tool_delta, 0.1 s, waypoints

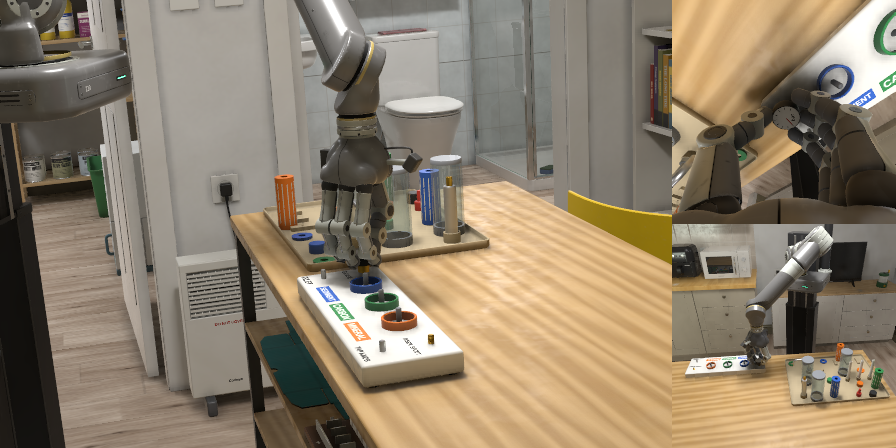R 8 465 1644, -1 100 -2, -54 -2 -84, 34, tips 0 -27 176, 30 18 176, 0 31 179, -30 17 176. Base. Camera 534, -2 25 97, 100 7 0

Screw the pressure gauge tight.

R499502500500499529486t500509498i500502501m500489497r500502501 B500500500
